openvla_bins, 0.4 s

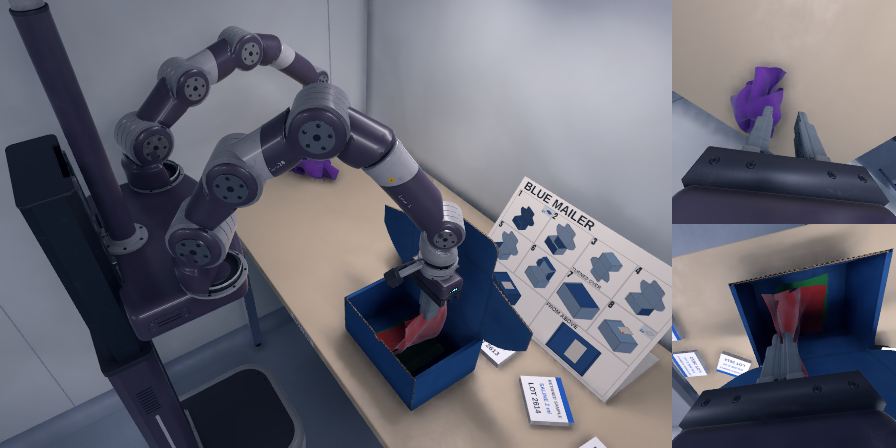R 182 170 955, 1 75 66, -53 -55 64, 2. L -57 -245 1529, 2 76 65, -43 59 -68, 32. Base. Camera 951, -3 -75 -66

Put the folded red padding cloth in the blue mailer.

137 158 136 128 128 128 0 128 128 128 128 128 128 88 128 128 128
